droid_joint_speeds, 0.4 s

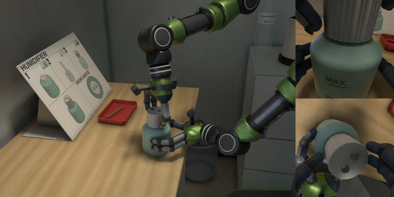R joints -39 28 56 22 -79 101, 508 125 126, 14 -28 -95, 41 -86 31, 64, tips 0 -41 145, 12 40 146, -12 40 147. L joints -5 -2 41 134 -56 -59, 508 124 55, 99 -4 -11, -4 -100 0, 82, tips 0 50 145, 12 -49 145, -12 -49 145. Torso joints 753. Base. Camera 475 941 589, 6 -89 -44, -100 -5 -4

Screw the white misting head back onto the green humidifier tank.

[0.00, 0.00, 0.01, -0.29, -0.73, -1.93, 0.49, 0.000, 0.000, 0.000, 0.000, 0.000, 0.000, 0.000, 0.000, 0.000, 0.00, 0.00, 0.00, 0.00, 0.00, 0.00, 0.47, 0.000, 0.000, 0.000, 0.000, 0.000, 0.000, 0.000, 0.000, 0.000, 0.000, 0.000, 0.000, 0.000]
